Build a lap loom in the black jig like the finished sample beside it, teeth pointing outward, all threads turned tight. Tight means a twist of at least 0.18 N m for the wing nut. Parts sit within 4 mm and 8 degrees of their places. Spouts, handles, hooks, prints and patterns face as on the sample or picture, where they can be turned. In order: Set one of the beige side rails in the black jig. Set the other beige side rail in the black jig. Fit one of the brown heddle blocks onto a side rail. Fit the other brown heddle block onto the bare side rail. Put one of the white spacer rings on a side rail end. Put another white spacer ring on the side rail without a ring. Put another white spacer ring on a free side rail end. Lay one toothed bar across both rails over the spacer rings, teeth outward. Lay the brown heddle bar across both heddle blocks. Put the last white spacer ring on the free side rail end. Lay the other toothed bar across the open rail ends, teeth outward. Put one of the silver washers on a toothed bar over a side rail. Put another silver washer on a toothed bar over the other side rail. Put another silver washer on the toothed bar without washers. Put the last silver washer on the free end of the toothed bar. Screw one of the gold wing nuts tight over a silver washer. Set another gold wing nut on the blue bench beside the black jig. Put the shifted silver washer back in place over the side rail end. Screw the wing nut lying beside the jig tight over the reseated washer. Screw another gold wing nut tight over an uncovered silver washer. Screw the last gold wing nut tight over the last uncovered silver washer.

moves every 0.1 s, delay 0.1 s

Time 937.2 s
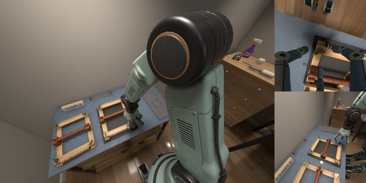C548 R490658325499600501402499481070t500458646i538521646m463521645e520520291

hold
R500503500500497500500t500504494i495498494m504498494
R499506499500495500500
R499508499500494500500t500504494i496498494m504498494
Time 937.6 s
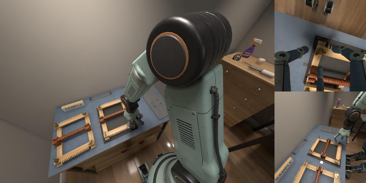C548 R490658325499600501402499479067t500458645i536521645m464521644e520521292

R500508500500494500500t500505494i497498494m504498494
R500507500500495500500t500504496i496498494m504497494
R500507500500495500500i496497494m504497495
R500508500500494500500t500501498i496497496m504498497
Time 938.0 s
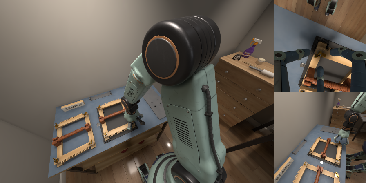C548 R490662325499600501404500471054t500465636i530518636m470517636e518522294

R500508500500494500500t500502498i496497498m504498499
R500507500500494500500t500503497i496498499m504498499
R500507500500495500500t500503498i496498500m505497500
Rt500504499i496498500m505497500
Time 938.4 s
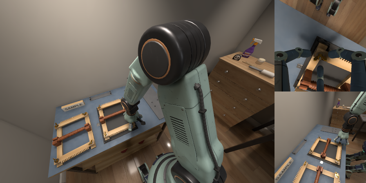C548 R490665325499600501407500462045t500467634i526514632m475515633e516524296

Ri496498500m504497500
Rt500503500i496498500m505497500
Rt500506500i496498500m505497500
Ri496498500m505498500
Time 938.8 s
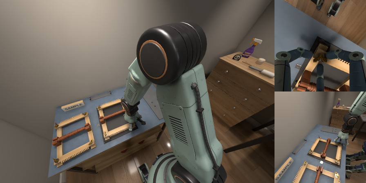C548 R490666325499600501408500461035t500471633i521512632m480511633e515525297

Rt500505500i496498500m505497500
Rt500504500i496497500m505497500
Rt500504500i496497500m505497500
Rt500504500i496497500m505497500
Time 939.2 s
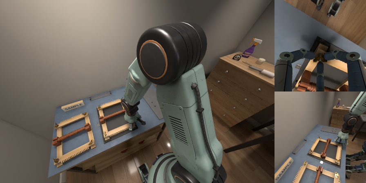C548 R490666325499600501408500461023t500477633i517510633m486508633e515525297

R500500500500501500500t500505500i496498500m505497500
Rt500505499i496498500m500500499
R500500499500501500500t500505500i500501500m500500499
R500501499500502500500t500505500
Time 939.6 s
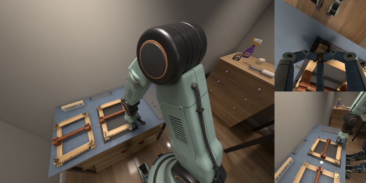C548 R490666325499600501408500461014t500483633i513507633m489506634e515525297

R500500500500503500500t500505500
R500500500500506500500t500500499i499500499m502499499
R499500500500511500500t500506495i490494493m510494493
R499500500500520500500t500511491i483490487m517490486
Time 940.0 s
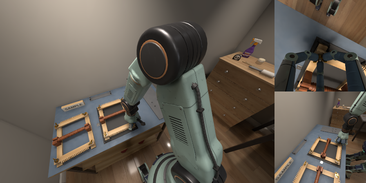C548 R490666325499600501406500466013t500487633i514508633m488507633e515525297

R500500500500529500500t500513490i480490484m519489483
R500500500500540500500t500514490i482494487m520488482
R500500500500549500500m520487481
R500500500500553501500t500514489i480494485m521487480
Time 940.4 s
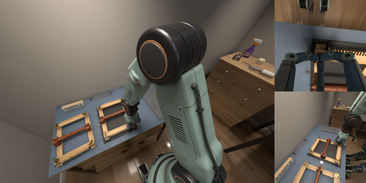C548 R490666325499600501400499508009t500488632i511503630m489507632e515525297

R500500500500553501500m521486479
R500500500500546500500
R500500500499540500500
R500500500499537500500
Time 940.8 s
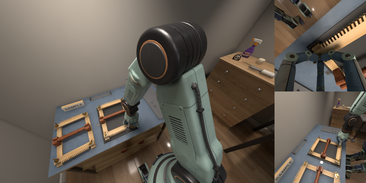C548 R490666325499600502432498573008t500488632i511503631m489507633e515525297

R500500500500536500500i479495485m521485479
R500500500500536500500
R501500500500535501500
R501500500500536501500
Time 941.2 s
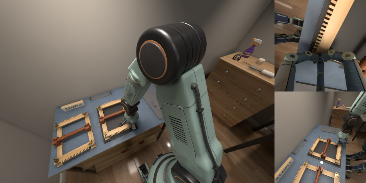C548 R490666325499600501480499598008t500488632i512503631m490508633e515525297

R500500500500535500500i478497485
R500500500500536500500m519483478
R500500500500536500500
R500500500499535500500i477499484
